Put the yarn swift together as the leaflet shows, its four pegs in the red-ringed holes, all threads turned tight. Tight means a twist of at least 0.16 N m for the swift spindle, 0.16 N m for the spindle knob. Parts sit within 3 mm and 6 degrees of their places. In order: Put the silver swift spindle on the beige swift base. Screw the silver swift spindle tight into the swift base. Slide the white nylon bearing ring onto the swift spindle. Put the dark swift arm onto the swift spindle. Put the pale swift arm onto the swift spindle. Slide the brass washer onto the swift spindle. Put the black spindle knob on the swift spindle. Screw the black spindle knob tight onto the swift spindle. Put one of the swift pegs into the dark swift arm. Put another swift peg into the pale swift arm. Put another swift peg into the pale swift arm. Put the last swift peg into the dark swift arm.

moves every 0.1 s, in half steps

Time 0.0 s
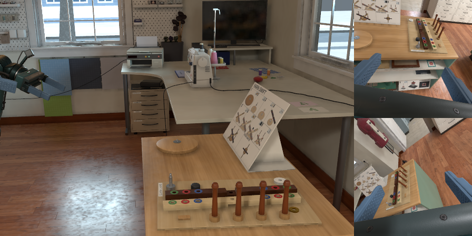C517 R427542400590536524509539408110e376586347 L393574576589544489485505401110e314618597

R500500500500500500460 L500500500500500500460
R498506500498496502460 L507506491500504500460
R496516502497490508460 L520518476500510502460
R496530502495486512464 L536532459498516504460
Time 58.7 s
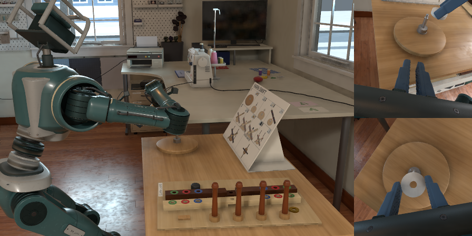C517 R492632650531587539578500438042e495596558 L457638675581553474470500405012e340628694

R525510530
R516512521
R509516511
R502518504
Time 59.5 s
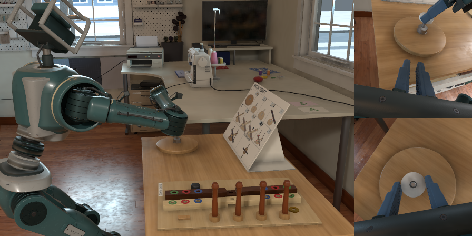C517 R496639655532586539578499438042e494599561 L457638675581553474470500405012e340628694

R498534500
R498534500
R500526500
R500514500
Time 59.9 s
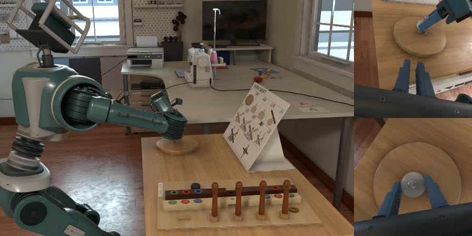C517 R496645655532586539578499438042e493602560 L457638675581553474470500405012e340628694

hold
hold
R500504500498500500516
hold
hold
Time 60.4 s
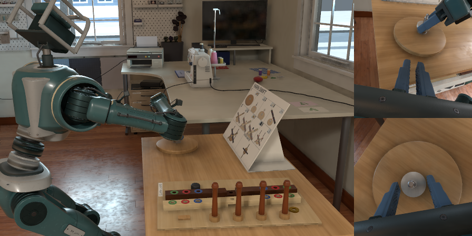C517 R496647655532587538578499438054e493602560 L457638675581553474470500405012e340628694

hold
R500486500
R500464500
R503442490500504500492
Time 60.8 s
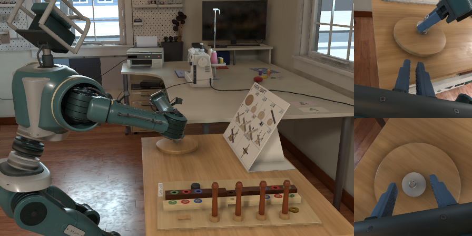C517 R496643655532587538578499438058e493601561 L457638675581553474470500405012e340628694

R511430469500508500500
R521442442500512502500
R531476415498518502500
R537502398498524502500
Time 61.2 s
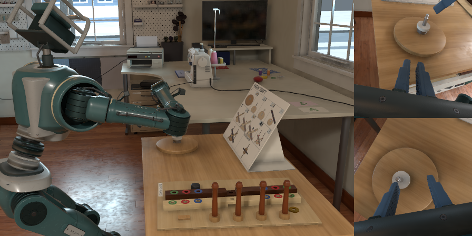C517 R500632644534587535572499431050e496596552 L457637675581553474470500405012e340628694

R539512394498524502500e504496409
R539514394498524502500e500490408
R537514392498524502500
R537514392498524502500
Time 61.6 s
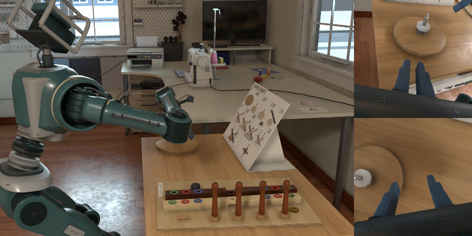C517 R508635621539588528559500419050e496595531 L457638675581553474470500405012e340629694

R537512394498524502500
R537514394498524502500
R537514394498524502500
R537514392498524502500
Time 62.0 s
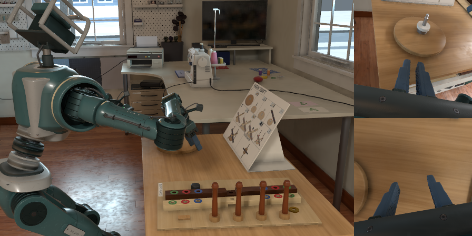C517 R516638598542589520543500410050e491593512 L457637675581553474470500405012e340629694

R537512394498524502500
R537512394498524504500
R535512394498524504500
R535512392498524502500
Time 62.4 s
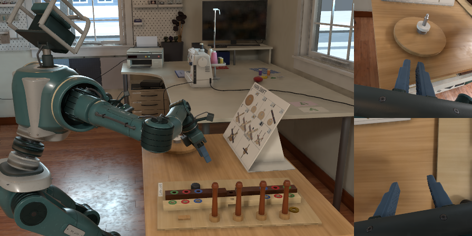C517 R524640575542590512527500404050e482587496 L457637675581553474470500405012e340629694

R537512392498524502500
R537514394498522502500
R535514396500520502500
R532512405500514502500
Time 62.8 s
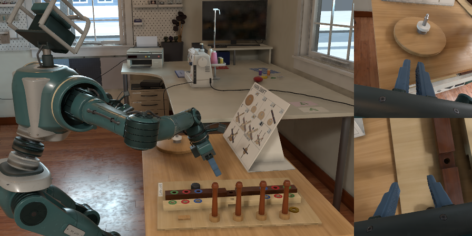C517 R531643552542590504510500401050e472581485 L457638675581553474470500405012e340629694

R527508417
R522506434
R514504457
R510504475
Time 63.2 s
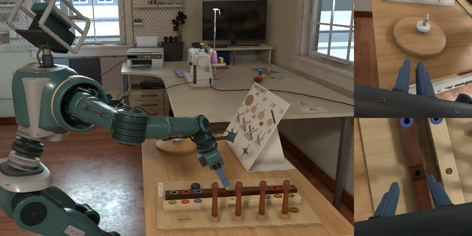C517 R536645538542591503508500400050e466576480 L457637675581553474470500405012e340629694

R503502490
hold
hold
hold
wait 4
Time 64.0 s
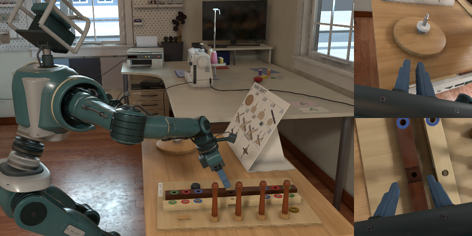C517 R536645537542591503508500400050e466576480 L457637675581553474470500405012e340629694

R506516499
R514532499
R516538499
R514532501
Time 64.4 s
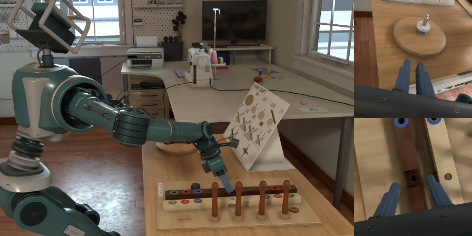C517 R539650536542591503508500400050e468577481 L457638675581553474470500405012e340629694

R512524501
R508520501
R504512502
hold
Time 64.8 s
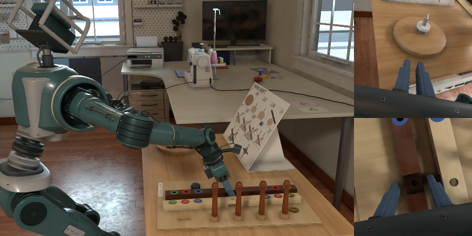C517 R540654537542591503508500400050e470579483 L457638675581553474470500405012e340629694

hold
R500500498500500500460
R500500498500500500460
R500500500500500500460
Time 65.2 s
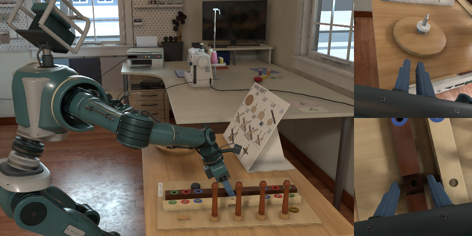C517 R541654537542591503508500400050e470579483 L457637675581553474470500405012e340629694

hold
hold
R500500500500500500460
R500500500500500500466
